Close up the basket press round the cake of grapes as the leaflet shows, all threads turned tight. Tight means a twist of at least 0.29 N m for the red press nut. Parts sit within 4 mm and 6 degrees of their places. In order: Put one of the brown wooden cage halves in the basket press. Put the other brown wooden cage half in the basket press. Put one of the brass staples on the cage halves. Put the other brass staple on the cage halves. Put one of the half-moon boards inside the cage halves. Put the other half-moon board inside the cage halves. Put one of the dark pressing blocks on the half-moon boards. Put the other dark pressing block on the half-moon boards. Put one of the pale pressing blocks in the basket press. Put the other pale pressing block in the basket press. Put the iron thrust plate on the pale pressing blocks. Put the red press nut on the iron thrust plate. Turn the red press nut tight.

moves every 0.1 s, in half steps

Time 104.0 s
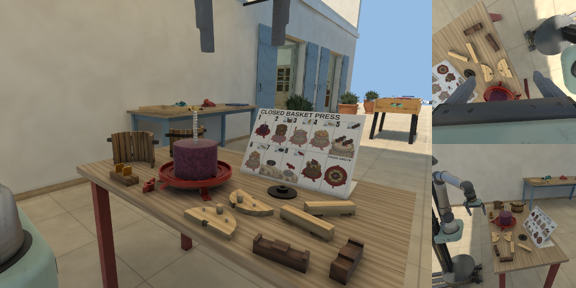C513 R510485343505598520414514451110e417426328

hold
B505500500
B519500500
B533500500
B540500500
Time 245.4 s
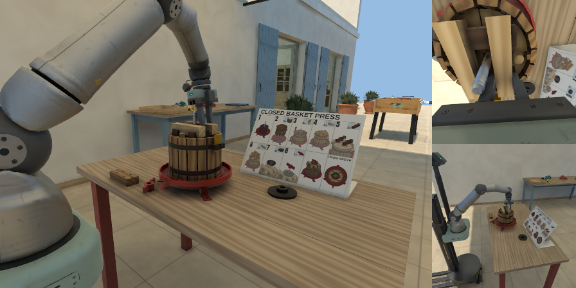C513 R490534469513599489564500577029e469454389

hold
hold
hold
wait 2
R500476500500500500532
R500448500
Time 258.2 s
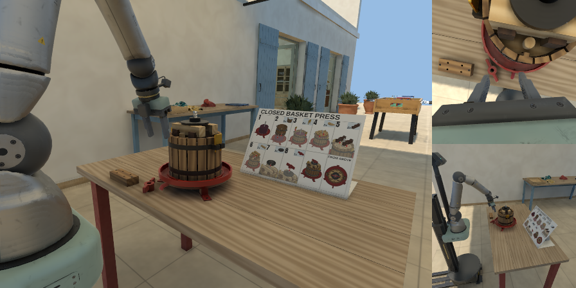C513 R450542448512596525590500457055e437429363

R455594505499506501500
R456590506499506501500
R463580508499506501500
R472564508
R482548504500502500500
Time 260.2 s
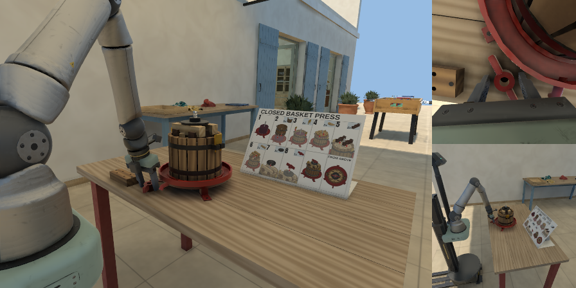C513 R440587454512597522589500454055e433448402

hold
hold
R500500500500500500460
R500500500500500500460
R500500500500500500466
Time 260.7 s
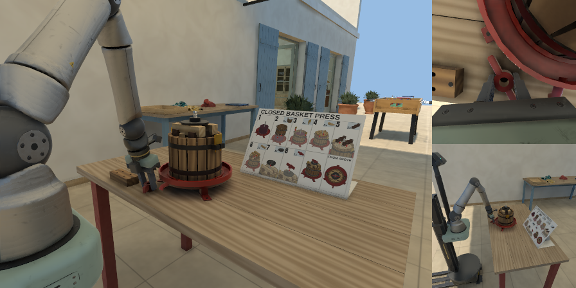C513 R440587454512597522589500454033e433448402

hold
R500490500
R500476500
R500464500
R500460500
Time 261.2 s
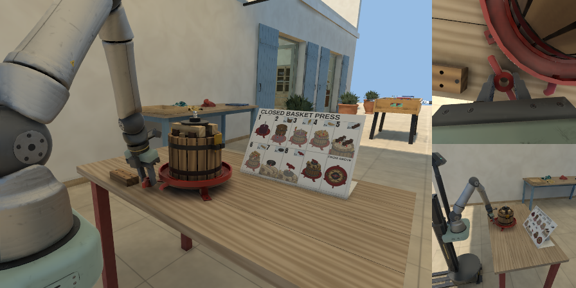C513 R440582454512597522589500454033e436445399

R500468500
hold
hold
hold
hold
R500476500e515490480
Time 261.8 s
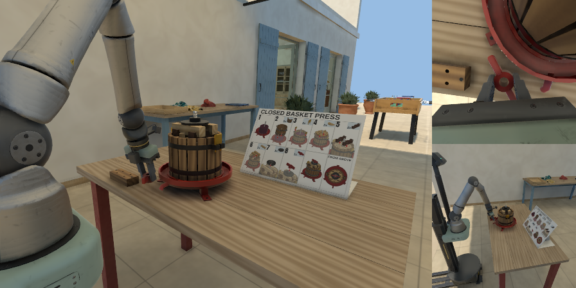C513 R440579454512597522589500454033e437443395

R500452500e522480459
R503428500
R501412501500498500500
R508404503500496500500
R514404506500492500500
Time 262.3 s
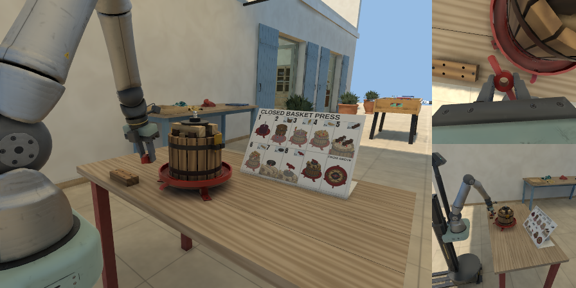C513 R441558454512597523589499455033e441435379

R522406509500488500500
R530408510500484500500
R538412516500480500500
R545416521500476500500
R552426522500470500500e527500476
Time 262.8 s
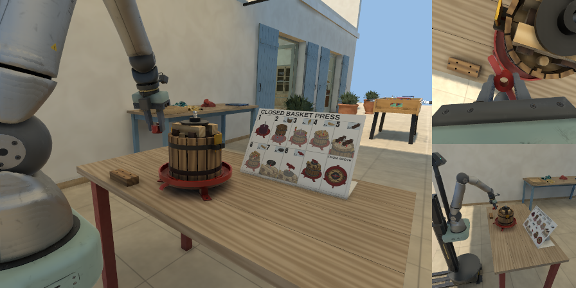C513 R450533458508597524596500471033e441431365

R560434522500468500500e538506485
R566438525501466501500
R565442527500464500500
R567448527500464500500
R567458527500464500500
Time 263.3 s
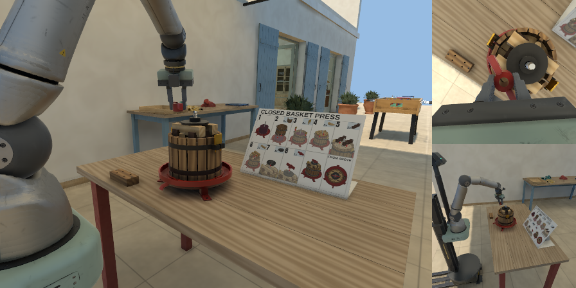C513 R468516465499597525600500504033e454434364

R562476524501466499500
R552492519501472499500
R532508513500482500500
R515518507500492500500
R506514503
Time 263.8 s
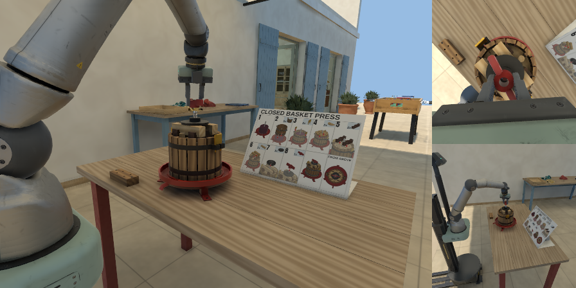C513 R480516469493597524597500526033e465441368

hold
R499498499
hold
hold
R500498500500498500500
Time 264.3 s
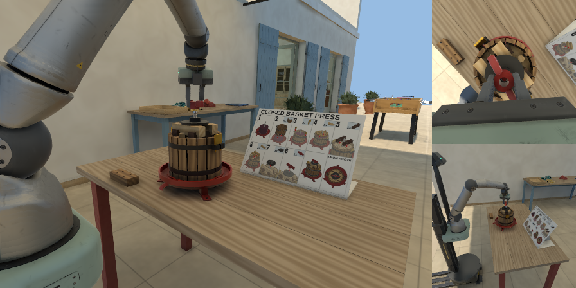C513 R480516469494597524597500526033e465441368

R500500500
R500504500
R500508500
R500508500
R500506500
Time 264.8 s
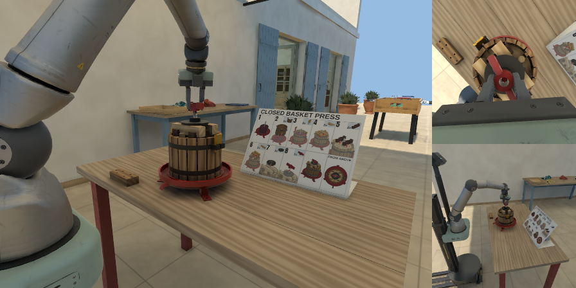C513 R480518469493597524596500527033e466442368

R499506499
R500508500
R499510501
R499510501
R499508501
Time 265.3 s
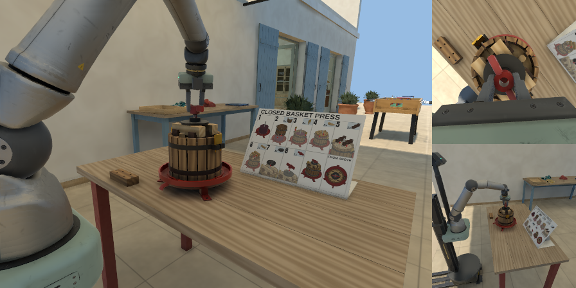C513 R480520469494597524596500526033e466442369

hold
hold
hold
hold
R499500504501530501500
R500500503501564501500
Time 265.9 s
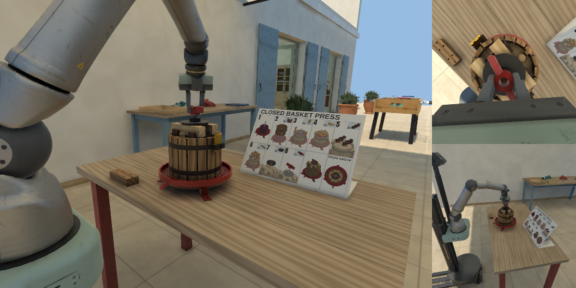C513 R480521469496597524598500517033e465441369

R501500504501590501500
R501500504501606501500e443480519
R503500503503612500500
R501500501503612500500
R501500501501612499500
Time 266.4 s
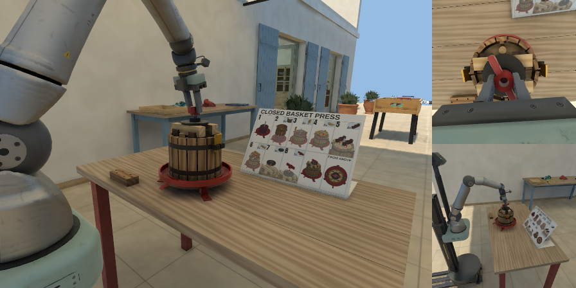C513 R481521469518597517570500428033e450436375

R503500500501614499500
R503500500501614499500e489518546
R501500499501614499500
R501500499501614499500
R501500499501606499500
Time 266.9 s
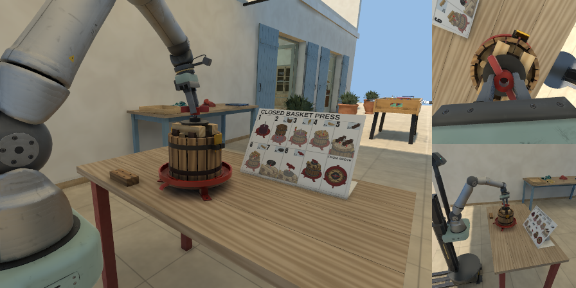C513 R481521468524597492469500405033e446441388

R500500500500564497500
R500500500499522499500
hold
hold
R501500501499500499540
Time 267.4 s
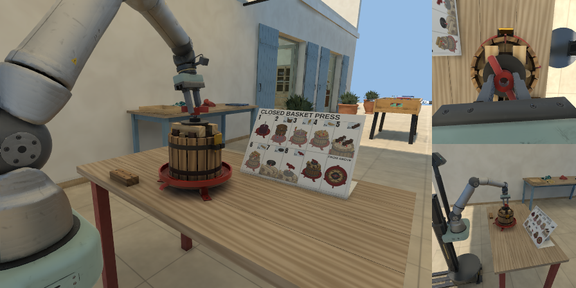C513 R481521468520597486443500418033e446443391

R501500501499500499540
R500502500500500500540
R500500497500500500537
hold
R500500500
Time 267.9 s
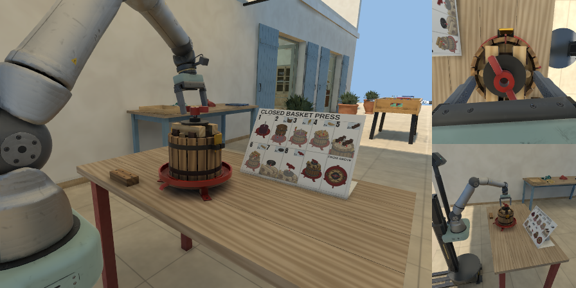C513 R481521468521597485443500418110e446443391

hold
hold
R500500500501500501500
R499502501508500511500
R497504503515500522500
R499504501519500526500
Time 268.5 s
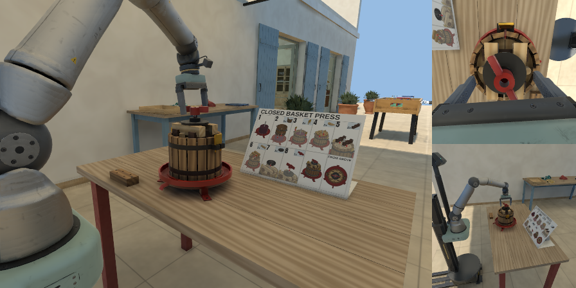C513 R480522468510599493443500418110e448443389

R497502503518500524500
R499500501510500516500
hold
R499500501501500501500
R500500500
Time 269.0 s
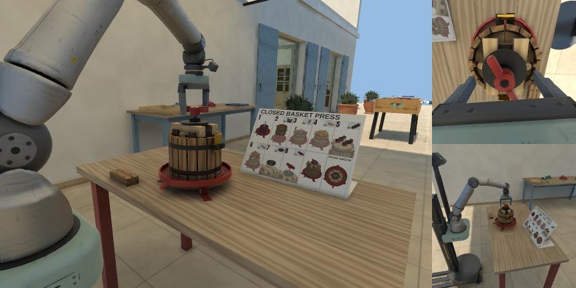C513 R480522468500600500443500418110e451442385

hold
R501500496
R503500480
R508500456500498500500
R520500423500478500500
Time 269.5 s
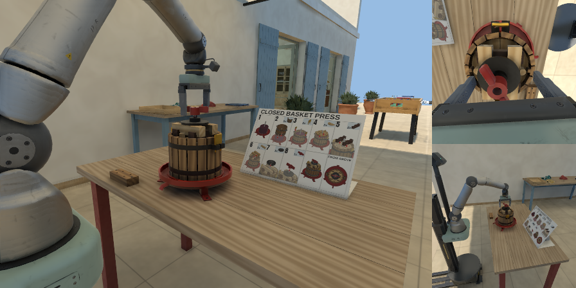C513 R482522461500600500446500416110e450439382

R527502399500456500500
R498504402500448500500
R463504424500446500500
R440504469497446500500
R439504517497446500500
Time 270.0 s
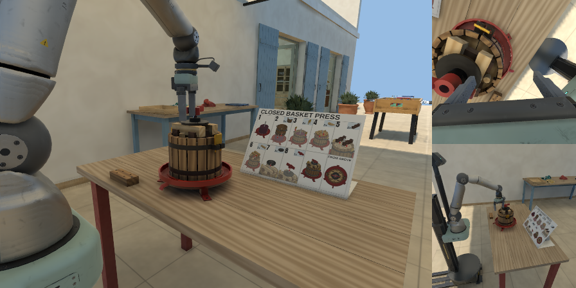C513 R475523444501600500493500400110e442431366

R462506564499446501500e528518534
R497506592499446501500e557536559
R548506596500446500500e572550572
R585506582500446500500e577560568
R612506542500446500500e574556542
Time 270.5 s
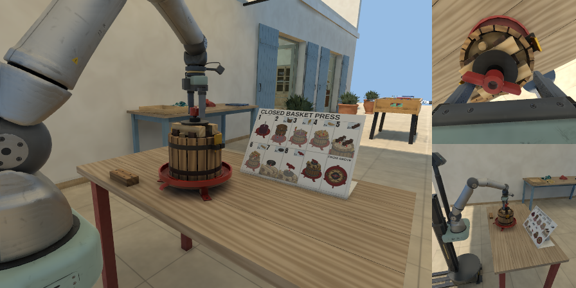C513 R485524465500600501544501410110e456441380

R619504499499446499500e563540511
R594498457499448499500e543512475
R555500433500448500500
R506500431501448499500
R460500450500446500500
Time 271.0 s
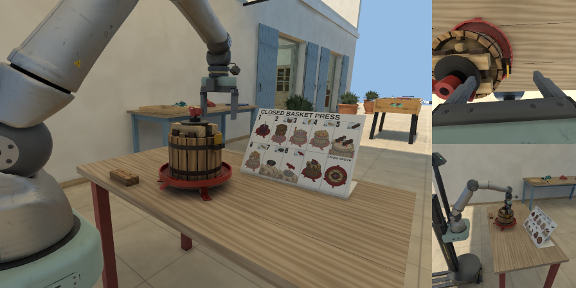C513 R499524452500600501583500444110e465443373

R428498492500446500500
R422500537500446500500
R438500582500446500500
R467500613500446500500
R512502619500448500500
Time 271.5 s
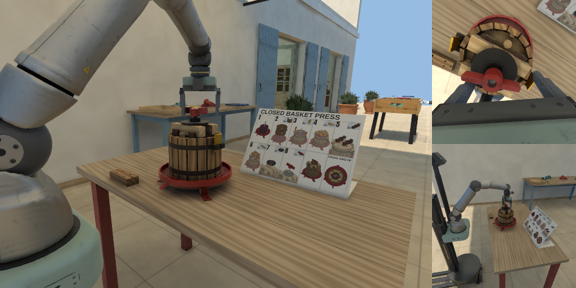C513 R485524470500600500600500494110e464446380

R550502607500448500500
R579502565500448500500
R587502521500448500500
R570500474501448499500e539518482
R535500444501446499500
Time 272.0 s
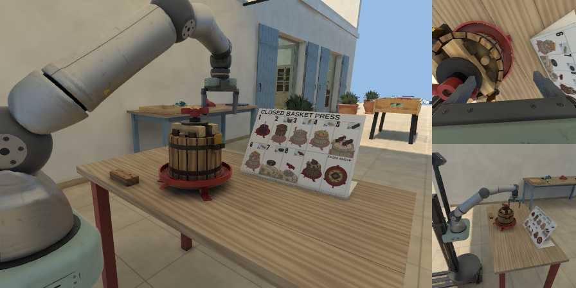C513 R503524478500600500590500543110e475463393

R484498432501446499500
R436498442500446500500
R401498478500446500500
R385500519500448500500
R397500563499448501500e485522551
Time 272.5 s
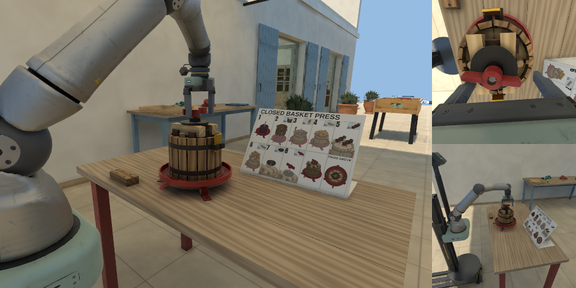C513 R482524472501600500556499583110e472452382

R426500593499446501500e493554585
R475502604499446501500
R515500594501448501500
R550502552501450501500
R565502507500448500500
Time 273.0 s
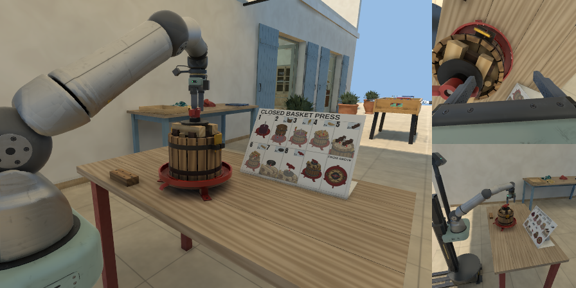C513 R482524493499600499508501600110e471469403

R553500457500446500500
R526500423501446499500
R481498402501446499500e536438396
R435498404500446500500e517438403
R399498436499446501500e495454441
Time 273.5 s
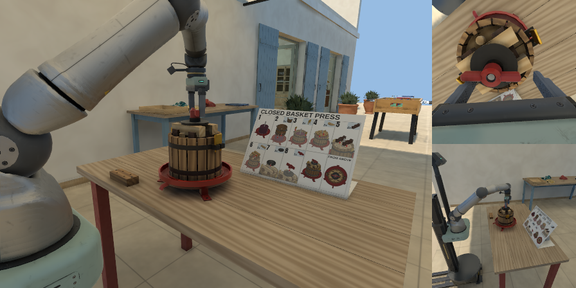C513 R481524474500600500462500592110e479459384

R389500468499450501500
R444502479499470501500
R516500476
R564500488
R575500503
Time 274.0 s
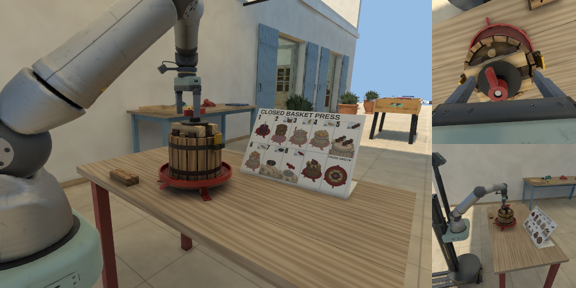C513 R474524467500600500441500580110e479455378

R551500507
R518500502
hold
hold
R500502500500522497460
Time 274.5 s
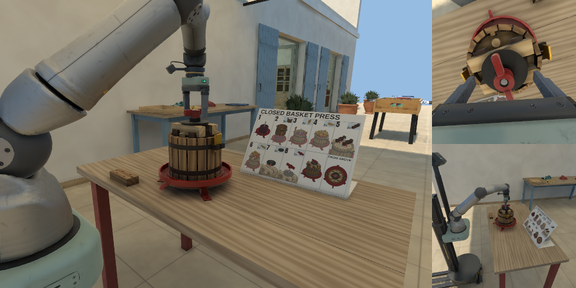C513 R480524468500600500443500582110e481457378

R500502500500548497460
R499500499501576499460
R500500500500598500483e476480501
R500500500500606500500
R501500501500608500500
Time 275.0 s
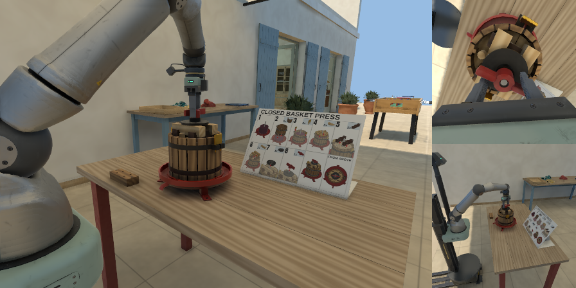C513 R480524468500600500523500597060e474452379

R499498499500608500500
R500500500500608500500e473484504
R500500500500608500500
R500500500500608500500
R500500500500598500500
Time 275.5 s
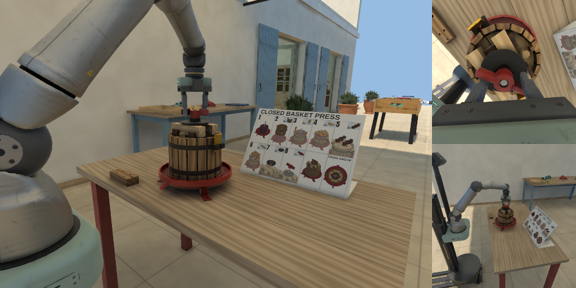C513 R480524468500600500595500530060e466447381

R500500500500586500500
R500500500500570500500
R500498500500554500500e493496501
R500498500500540500500
R501500499500532500500
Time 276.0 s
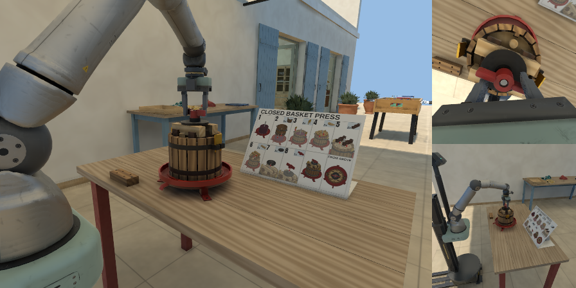C513 R480524468500600500597500474060e462445382

R500500500500530500500
R500500500500528500500
R500500500500528500500
R500500500500528500500
R500500500500528500500
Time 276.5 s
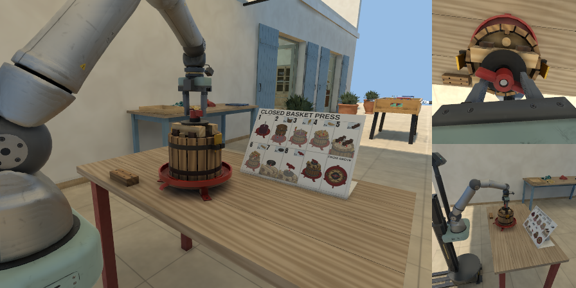C513 R480524468500600500587500451060e460444382

R500500500500528500500
R500500500500528500500
R500500500500530500500
R500500500500530500500
R500500500500528500500
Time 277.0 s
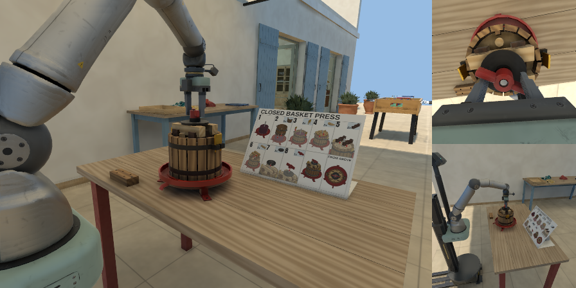C513 R480524468500600500570500428060e458443383

R500500500500522500500
R500500500500516500500
R500500500500496500500
hold
hold
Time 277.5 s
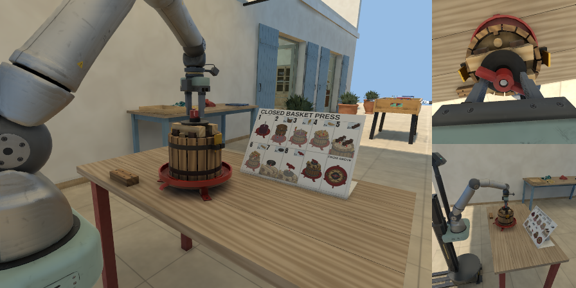C513 R480524468500600500568500427060e457443383

hold
hold
R500492500500484500520
R500482500501470499500
R503470503510474493500
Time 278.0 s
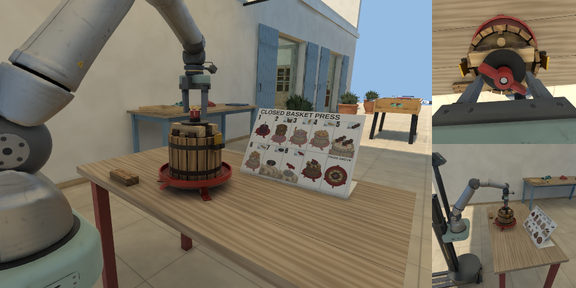C513 R480521468501600502577500436080e457443382

R503460506521482488500
R501450504529486484500
R500446500531488484500
R490454481524492488500
R478468457511496492500
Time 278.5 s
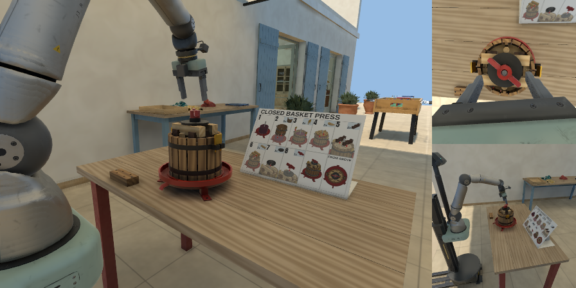C513 R479509466513596526584503446080e447433368

R470478443503498497500
R466482436
R466484436
R469486441500500500500
R477488453
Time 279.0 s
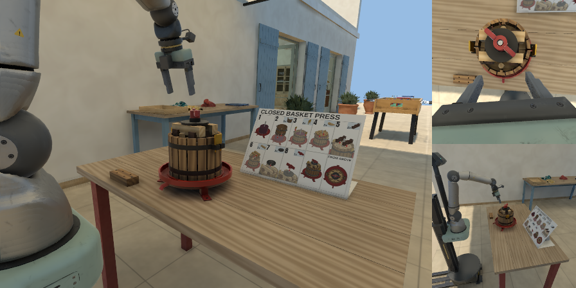C513 R470504449513595527585503447080e429426354

R484490466
R490496481
R497500494
hold
hold
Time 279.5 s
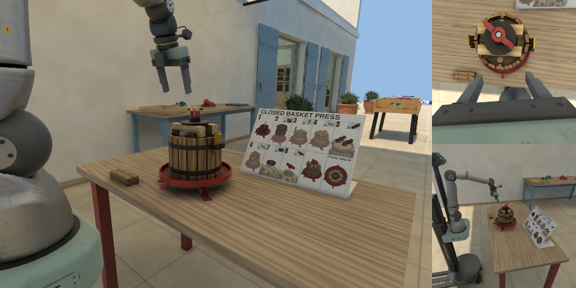C513 R469503445513596527584503447080e423425350

hold
hold
hold
hold
hold
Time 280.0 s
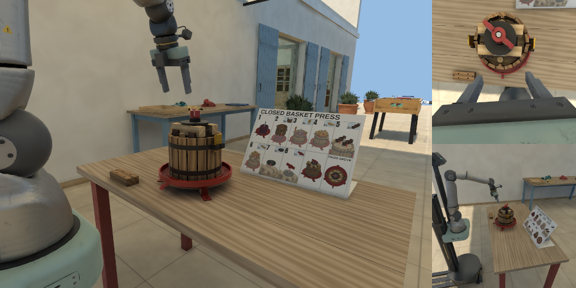C513 R469503446513596527585503447080e423425350

hold
hold
hold
hold
hold
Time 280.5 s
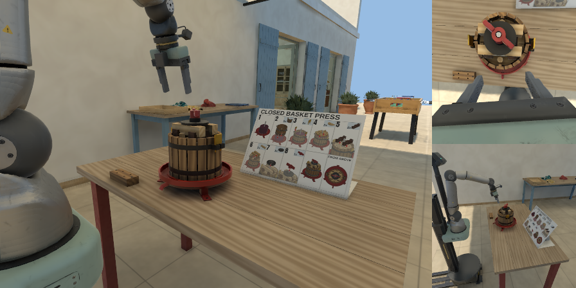C513 R469503446513596527585503447080e423425350

done
